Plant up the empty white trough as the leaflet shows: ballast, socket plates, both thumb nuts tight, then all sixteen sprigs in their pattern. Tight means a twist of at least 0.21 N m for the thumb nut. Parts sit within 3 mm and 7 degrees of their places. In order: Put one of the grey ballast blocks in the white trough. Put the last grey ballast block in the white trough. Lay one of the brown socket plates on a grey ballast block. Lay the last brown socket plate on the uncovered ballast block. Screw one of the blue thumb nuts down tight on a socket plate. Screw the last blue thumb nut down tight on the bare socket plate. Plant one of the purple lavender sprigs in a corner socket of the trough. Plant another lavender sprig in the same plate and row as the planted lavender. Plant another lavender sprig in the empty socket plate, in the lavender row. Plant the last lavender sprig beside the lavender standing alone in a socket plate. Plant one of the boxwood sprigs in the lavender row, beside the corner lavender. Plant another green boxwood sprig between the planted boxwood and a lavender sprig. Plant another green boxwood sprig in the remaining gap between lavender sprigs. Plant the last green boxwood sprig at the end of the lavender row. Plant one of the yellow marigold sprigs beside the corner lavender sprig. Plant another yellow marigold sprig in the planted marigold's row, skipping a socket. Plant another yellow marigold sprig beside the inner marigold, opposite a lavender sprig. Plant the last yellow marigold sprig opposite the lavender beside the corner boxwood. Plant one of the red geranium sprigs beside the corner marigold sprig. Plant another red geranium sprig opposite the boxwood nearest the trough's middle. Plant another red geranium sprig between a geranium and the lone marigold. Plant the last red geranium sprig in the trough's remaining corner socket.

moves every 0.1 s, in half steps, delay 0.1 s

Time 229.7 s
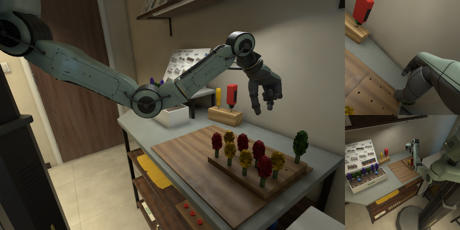C522 R584562405510598482585501553033t519521649i519592650m508553589r487549580e477543395

R562514415
R553512428
R547512438
R540508450
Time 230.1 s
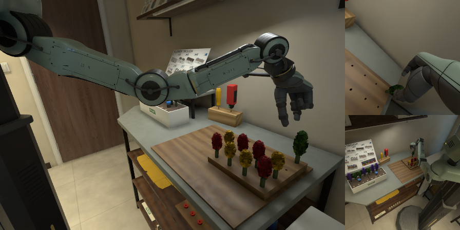C522 R599566385510598482585501553033t519521649i519592650m508553589r487549580e486526383

R525504467
R509502488
R502500501
hold
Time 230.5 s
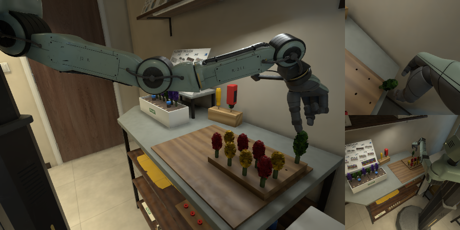C522 R602567380510598482585501553033t519521649i519592650m508553589r487549580e488520380

hold
hold
R499518502t500502500i500497500
R499536502t500505500i500494500
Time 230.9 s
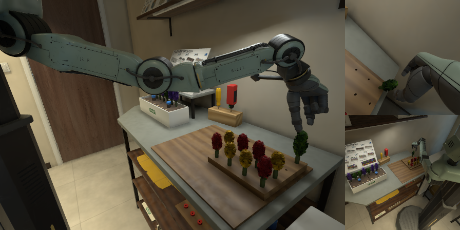C522 R602568381511598482585500553032t519521649i519591650m508553589r487549580e488521381

R500544502t500505500i500494500
R502538500t500505500i500494500
R500528500t500504500i501493500
R498518500t500505500i501493500
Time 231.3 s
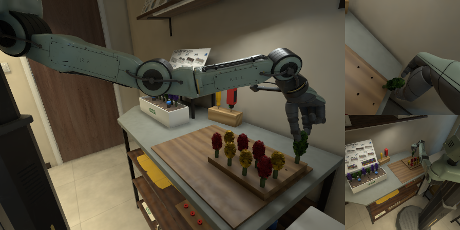C522 R602577381511598482585501553022t520527649i520583650m508553589r487549580e488522381

Rt500505500i501493500
R498504500t500504499i500496499
Rt501508498i501491497m500500497r500500497
Rt502513497i502487496m500500496r500500496
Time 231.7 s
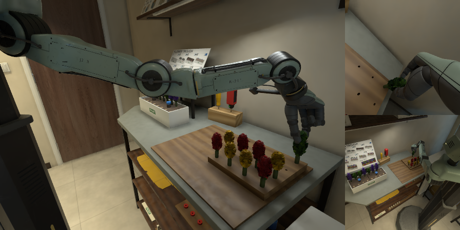C522 R602578381511598482585500553020t519528649i520581651m508553589r487549580e487523381

R500498500
R498476500t501514497i502487497m500500496r500500497
R500448500m500500496r500500497
R500426500m500500496r500500497
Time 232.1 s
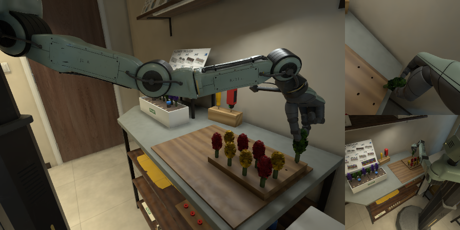C522 R602573381511598482585500553019t520529649i520581650m508553583r487549574e488522381

R497420505m500500496r500501497
R483440523t501512498i501488498m500500496r500501497
R467464543t502513497i502487497m500500497r500501497
R459476553500498502500m500501497r500501497
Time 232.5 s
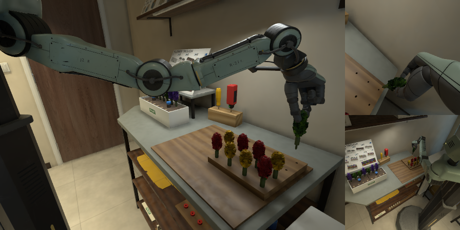C522 R600560384511598482585500553019t520529649i520581650m508553579r487550571e488522382

R452482565t501513497
R440492578500496502500m500501498r500501498
R432496588500496502500
R426496597500496502500
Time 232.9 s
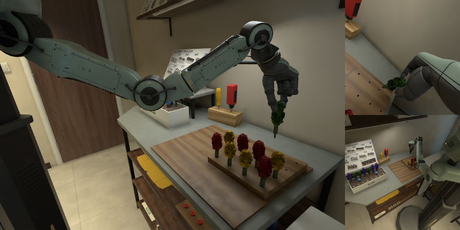C522 R586556402512598483583499555020t520529649i520580650m508554576r487551568e480539391

R423498602500496502500
R421498603500496502500
R421498603500496502500
R422498605500496502500
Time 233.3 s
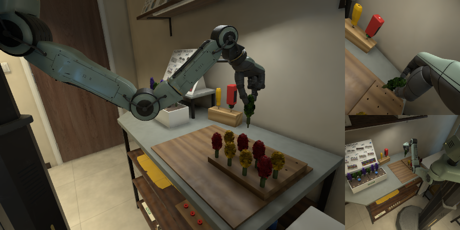C522 R569555425513598483582499558020t520529649i520580650m508554576r487551567e472550403

R422498605499496504500
R422496605499496504500
R421496603500494502500
R419496603
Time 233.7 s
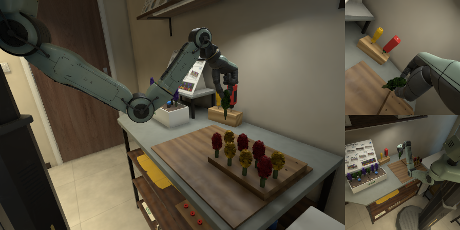C522 R552554448513598484580499561020t520529649i520580650m508554576r487551567e463556415

R421496603500496502500
R422496605500496502500
R423496602500496502500
R421496603500496502500
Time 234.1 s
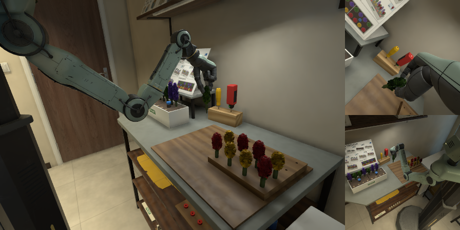C522 R536553468513598484578499562020t520529649i520580650m508554576r487551567e457558425

R421496601500494500500
R423496600500494500500
R425496600500496502500
R426494597500496502500
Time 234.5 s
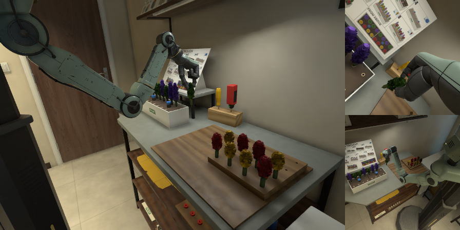C522 R519552491514598485576499565020t520529649i520580650m508554576r487551567e448559437

R437500583
R458510555
R478514528502498500500
hold
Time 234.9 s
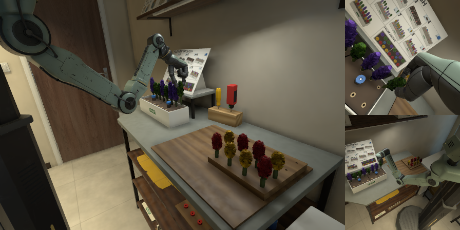C522 R507554507514598485575500566020t520529649i520580650m508554576r487551567e440558447

R500502500500498502500
hold
R500500500500500500500
R500504500
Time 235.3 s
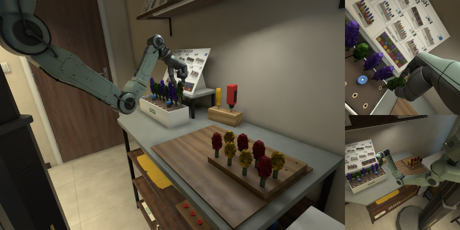C522 R507554507514598485574500567020t520529649i520580650m508554576r487551567e440558446

R504512499
R506518499
R502518500
R500518498
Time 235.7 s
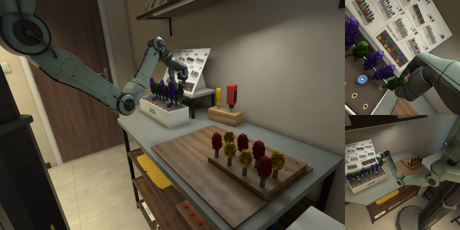C522 R508557507513598485574500567020t520529649i520580650m508554576r487551567e440559446

R500518500
R500514500
hold
hold
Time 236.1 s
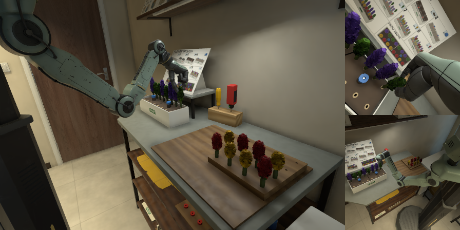C522 R508560507514598485574500567020t520529649i520580650m508554576r487551567e439561444

hold
R500510500
R500520500
R500518500
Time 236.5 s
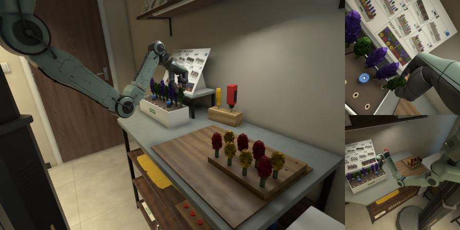C522 R508563507513598485574500567020t520529649i520580650m508554576r487551567e438562443

R500512500
hold
hold
Rt502510498i501490497
R500500500t500503499i500497499
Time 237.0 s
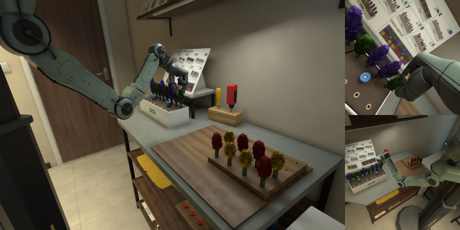C522 R508564507514598485574500567020t520528649i520580650m508554576r487551567e437562443

R500498500t500499500i500501500
hold
Ri500501500
R500496500t500499500
R500478500t500497500i500503500
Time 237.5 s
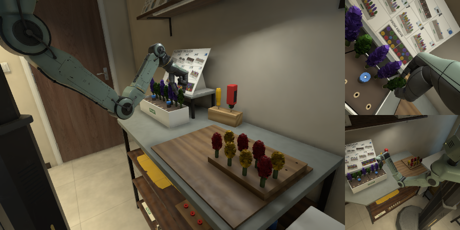C522 R508564507514598485574500567023t520527649i520582650m508554576r487551567e437562443

R500460500t500494500i500508500m500499504r500499503
R500454500t500494500m500498508r500499506
R500460500t500497500m500498509r500499506
R500476500m499500508r500499507
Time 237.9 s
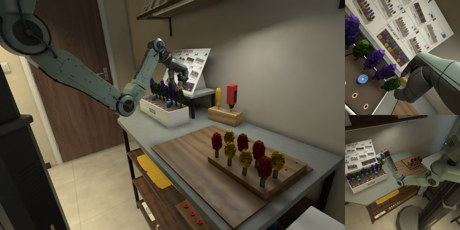C522 R508556507514598485574500567031t520521649i520590650m508552582r487550572e440558446

Rt500501500m499500506r500499506
Rr500499505
Ri499500500m500500502
R500498500
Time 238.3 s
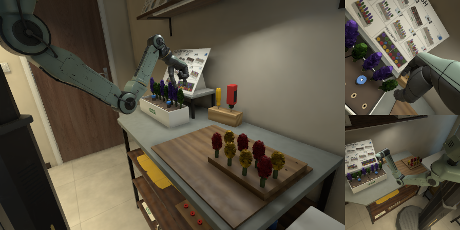C522 R508554507514598485574500567031t520522649i520591650m508552589r487549579e441558446

R500490500e500490500
R500476500e500476500
R500460500e500464502
R500450500e503456503
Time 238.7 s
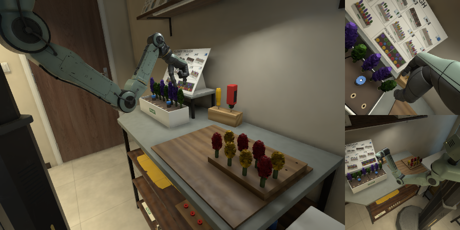C522 R508550507514598485574500567031t520522649i519591650m508552589r487549580e441553447

R500450500e503454503
R500458500e500458500
R500462500e498462499
R498462500e498462499
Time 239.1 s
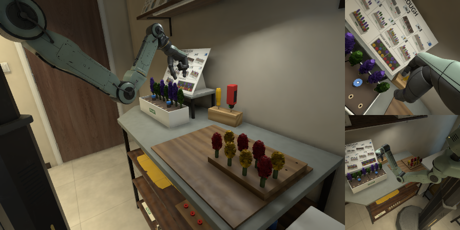C522 R508539507514598485574500567031t520522649i519591650m508552589r487549580e441543447

R498468500e495464497
R500482498e495476495
hold
hold
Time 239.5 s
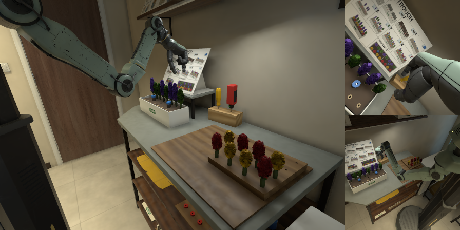C522 R508534507514598485574500567031t520522649i519591650m508552589r487549580e441538446

R500500502
hold
hold
R507504484500498500500t500497500i500502500
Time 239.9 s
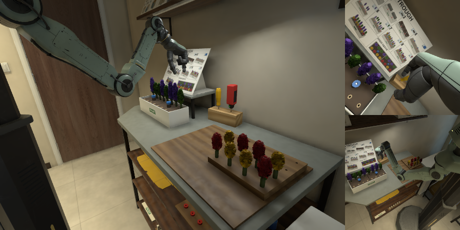C522 R508534507514598485574500567031t520522649i519591650m508552589r487549580e441538446

R517514459500494502500
R528526434503490503500t500498500
R537534413503488503500
R542538400503486505500
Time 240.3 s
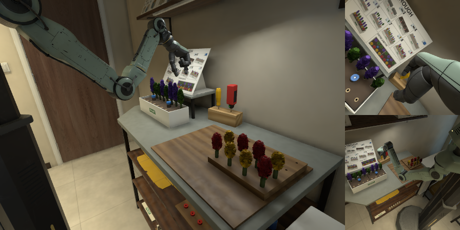C522 R511537499513598486571500570034t520519649i519593650m508552589r487549580e442541440

R542538398503486505500
R544540397503486505500
R544540397503486505500
R544540397503484505500
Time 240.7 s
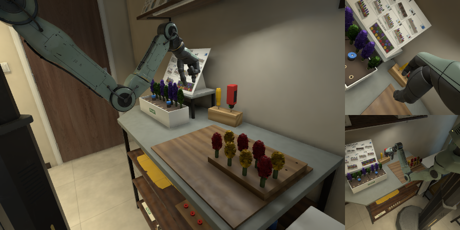C522 R520546477511599490563500578034t520519649i519593650m508552589r487549580e445547423

R544540397503484505500
R543542395501486506500
R543540395501486506500
R544540397503486505500
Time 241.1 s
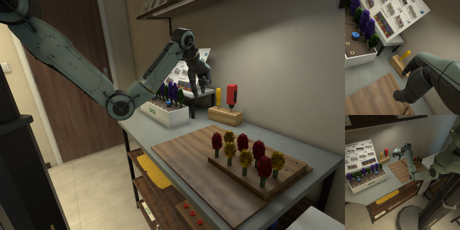C522 R531557450507600494552501586034t520519649i519593650m508552589r487549580e449550405

R544540397503486505500
R544540397503486505500
R544540397503486503500
R542538400503486503500
